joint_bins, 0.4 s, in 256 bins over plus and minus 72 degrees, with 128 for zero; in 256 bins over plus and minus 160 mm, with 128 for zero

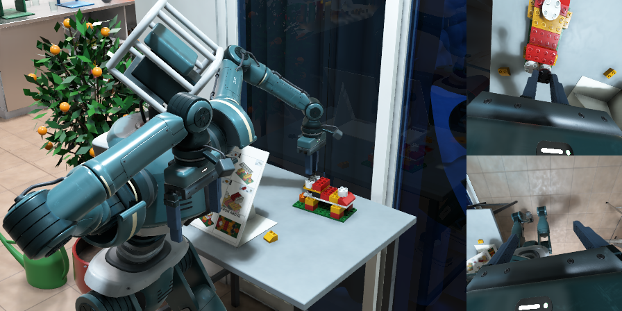R joints 130 54 -84 123 -48 107 -104, 279 -198 436, 0 0 -100, 1 -100 0, 110. L joints 52 127 -95 96 113 -54 -43, 92 663 142, 1 0 -100, -5 -100 0, 24. Torso joints 378. Base. Camera 869 -947 988, -51 76 -41, 84 55 -3

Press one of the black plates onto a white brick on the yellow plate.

128 128 128 128 128 128 128 255 128 127 126 128 128 130 127 0 128 128 128 128
